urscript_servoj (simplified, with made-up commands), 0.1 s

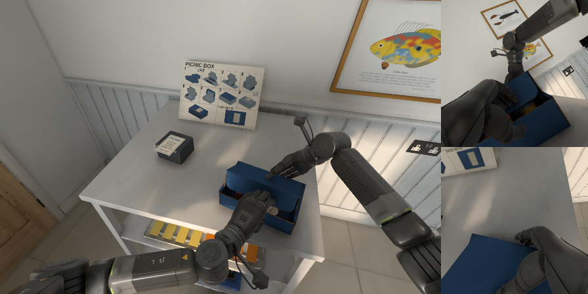R joints 50 27 -42 74 62 -75 71, 571 -120 961, -20 74 -65, 75 -31 -58, 96, tips 15 -12 123, 21 106 124, 4 107 125, -13 106 122, -28 105 102. L joints 32 23 -77 108 -43 -44 86, 425 -91 953, 58 -45 -68, -60 31 -73, 44, tips 15 -17 124, 21 -76 125, 4 -77 125, -13 -77 122, -28 -79 109. Torso joints 390. Base. Head 6 41. Camera 77 7 1491, 76 7 -65, 10 -100 0
right: servoj([0.8712, 0.4789, -0.7267, 1.3000, 1.0775, -1.3089, 1.2468])
right: rq_move(0)
right: set_thumb([0.015, -0.012, 0.123])
right: set_index([0.021, 0.106, 0.124])
right: set_middle([0.004, 0.107, 0.125])
right: set_ring([-0.013, 0.106, 0.122])
right: set_little([-0.028, 0.105, 0.102])
left: servoj([0.5557, 0.4100, -1.3485, 1.8906, -0.7570, -0.7754, 1.4988])
left: rq_move(137)
left: set_thumb([0.015, -0.017, 0.124])
left: set_index([0.021, -0.076, 0.125])
left: set_middle([0.004, -0.077, 0.125])
left: set_ring([-0.013, -0.077, 0.122])
left: set_little([-0.028, -0.079, 0.109])
set_torso([0.390])
set_base([0.000, 0.000, 0.0000])
set_head([0.0975, 0.7073])

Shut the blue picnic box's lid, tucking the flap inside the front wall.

right: servoj([0.8383, 0.4988, -0.7354, 1.3709, 1.0241, -1.2678, 1.2729])
right: set_ring([-0.013, 0.103, 0.123])
left: servoj([0.5330, 0.4089, -1.3473, 1.8769, -0.7910, -0.7643, 1.5167])
left: rq_move(135)
left: set_middle([0.004, -0.078, 0.125])
left: set_ring([-0.013, -0.078, 0.122])
left: set_little([-0.027, -0.079, 0.109])
set_head([0.0950, 0.7073])
